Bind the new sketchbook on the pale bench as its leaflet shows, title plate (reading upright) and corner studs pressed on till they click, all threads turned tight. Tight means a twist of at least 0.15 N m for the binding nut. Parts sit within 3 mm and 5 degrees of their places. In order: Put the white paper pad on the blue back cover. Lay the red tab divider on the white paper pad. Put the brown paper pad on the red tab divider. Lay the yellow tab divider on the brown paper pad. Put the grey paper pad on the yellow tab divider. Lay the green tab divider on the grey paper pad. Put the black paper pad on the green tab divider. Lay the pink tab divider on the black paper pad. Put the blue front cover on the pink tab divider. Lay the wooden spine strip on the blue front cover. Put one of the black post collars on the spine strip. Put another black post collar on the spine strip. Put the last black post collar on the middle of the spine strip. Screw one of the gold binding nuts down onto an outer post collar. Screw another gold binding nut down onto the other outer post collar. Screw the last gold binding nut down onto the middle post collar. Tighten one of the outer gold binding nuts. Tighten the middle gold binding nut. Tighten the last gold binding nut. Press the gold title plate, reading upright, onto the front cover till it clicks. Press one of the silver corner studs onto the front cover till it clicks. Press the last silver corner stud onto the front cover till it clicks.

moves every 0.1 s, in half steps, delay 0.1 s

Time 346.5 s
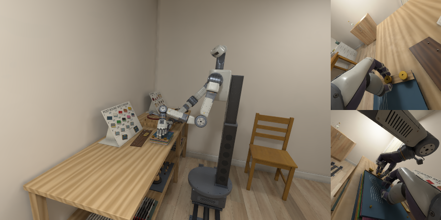C514 R506637582467574442463433435009t516538622i524561625m507561625r490540566l479539559e578583681 L495635554499600499512501599019t515474625i524440626m507440627r490459566l479461559e578600557

L494502503502622498500t502476492i498511495m499512494
L495502505500622500500i498513495r500500497l501500497
L497502505502620500500r500500497l501499497e532422364
Rt499467504 L497502505502620500500
L499502504502620500500r500500497l500500498
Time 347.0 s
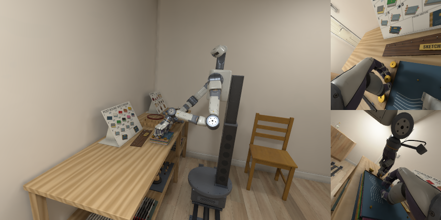C514 R507637582467574442463433435009t515537622i524561625m507561625r490540566l479539559e578583681 L495635554500600499591500542015t514470624i524439625m506441625r490460562l479461556e591590526

L499502504502616500500r500500497l500500498
L499502504504602497500
Rt499468504 L498502502504586497500t504479494r500499497l500499498
L500502502502574498500
L500502500502568500500
